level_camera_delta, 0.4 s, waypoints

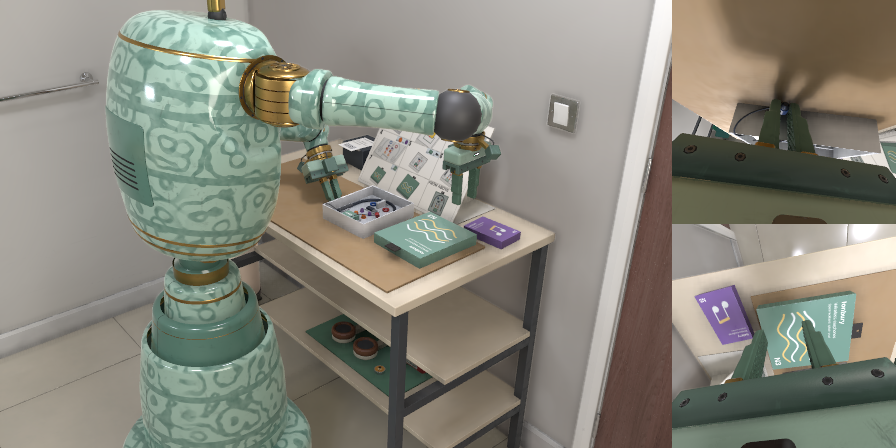R 285 693 1498, 0 100 -1, -75 0 -66, 43. L -5 820 1732, 31 79 -53, 86 0 51, 10. Base. Camera 844, 0 45 89, 100 1 0

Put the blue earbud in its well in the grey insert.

R500500500 L500496501501500500498 B500500500
